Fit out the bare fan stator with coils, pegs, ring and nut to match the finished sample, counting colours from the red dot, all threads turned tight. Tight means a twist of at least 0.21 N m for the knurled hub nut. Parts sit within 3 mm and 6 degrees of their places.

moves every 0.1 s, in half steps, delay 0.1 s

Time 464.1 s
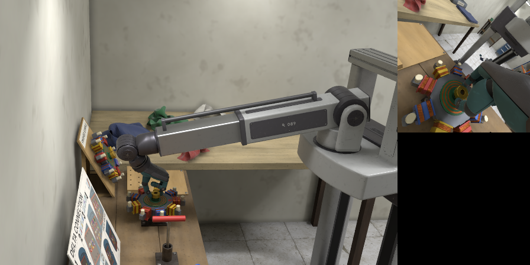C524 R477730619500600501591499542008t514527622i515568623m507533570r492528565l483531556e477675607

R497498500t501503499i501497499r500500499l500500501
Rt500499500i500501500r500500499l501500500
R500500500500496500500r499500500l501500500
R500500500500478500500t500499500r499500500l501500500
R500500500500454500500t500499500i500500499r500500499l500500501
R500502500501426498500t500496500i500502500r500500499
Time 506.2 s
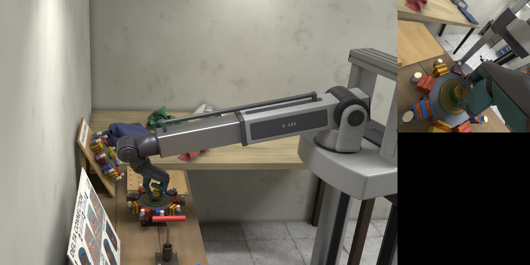C524 R478731618501600501590498543005t509530621i515566623m507533570r492529565l483531556e477676606

Rt510536481i508461483r500500498
hold
hold
R494500510t508527488i506469489
Rt504509497i502489498r500500499
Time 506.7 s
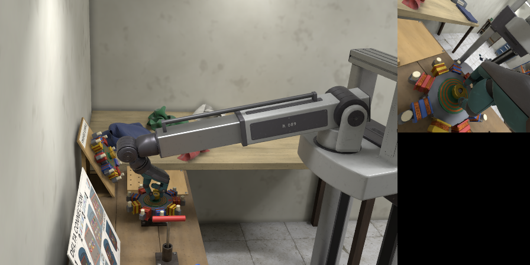C524 R478731618501600500591499542002t508532620i515566623m507533570r492529564l484531556e477676606

Rt502499500i500501500r500500501
Rt502499500r500500501
Rt503499500i500500499r499500500
Rt504500500i501499500r500500499
Rt504499500i500501500
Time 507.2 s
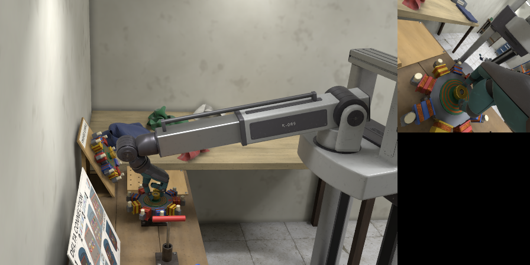C524 R477731619501600500591499541008t506528621i515570623m507533570r492528566l484531556e477675607

Rt506494500i500506500m500500504r500500503l500500502
Rt507490500i500510500m500501507r499501505l499500508
Rt507491501i500508500m499502512r499501505l499500507
Rt503496501i500503500m499502508r500501503l499501509
Rt500501501i500499500m499503508r500501503l500501506
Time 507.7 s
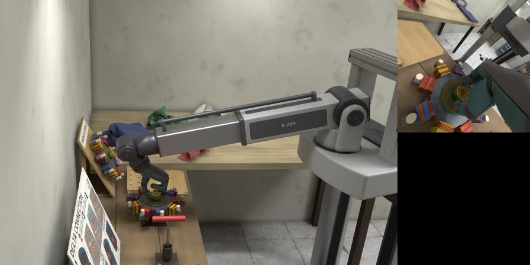C524 R477731619500600500591500542023t515518621i515579623m507534579r492529571l482531562e477675607

Ri500497500m500502506r500501503
Ri500497500r500501503
Rr500501503l500501502
R500496500t500497500i500502500m500501502r500501503l500501502
R500482500500498500500t500493500i500506500l500501502
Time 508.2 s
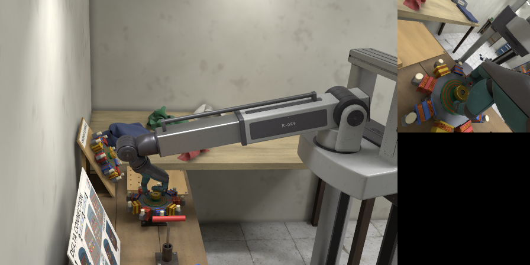C524 R477731619500600500591500542021t515520622i515576623m507536586r492531576l482532568e477675607

R501466498500496500500t500490500i500509500l500501502
R511454493500486500500t501489500i500511499l500500502
R523450488500476500500t500491500i500509499
R531448485501468498500t500494500
R535446483501466498500
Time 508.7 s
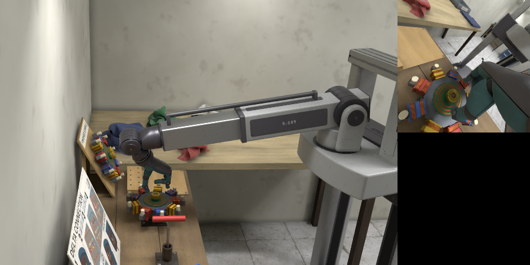C524 R481721618500600500585500553041t515507622i515589622m507537587r492531578l482532570e484665602

R538446483500464500500
R538444483500464500500
R540446481501464498500
R538446480501466498500
R538448480500466500500
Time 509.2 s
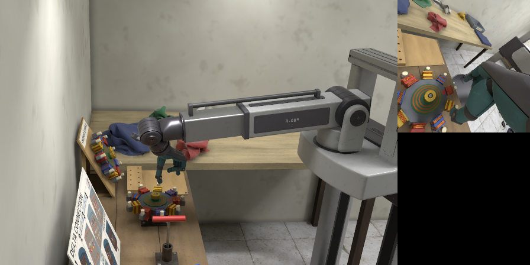C524 R491706613501600500563499577043t515505622i515590622m507537587r492531578l482532570e501653594

R537448481500466500500
R534452484500468500500
R530458486500472500500
R522470490501480498500
R515478492501486498500
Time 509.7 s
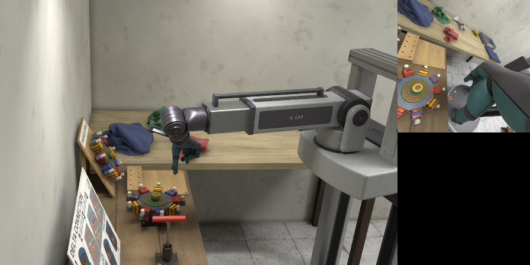C524 R500694608500600500539500592043t515505622i515590622m507537587r492531578l482532570e516643589

hold
R501498498500498500500
hold
hold
hold
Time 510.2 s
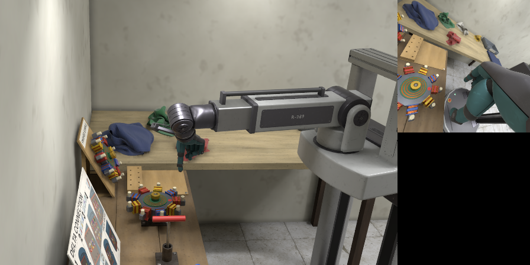C524 R502692607501600501535499594043t515505622i515590622m507537587r492531578l482532570e518642588

hold
R497500500
hold
hold
hold
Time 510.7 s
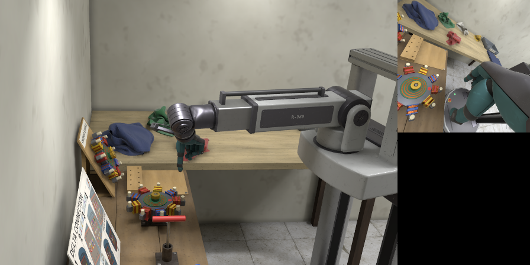C524 R501692607501600501535499594043t515505622i515590622m507537587r492531578l482532570e518642588

done
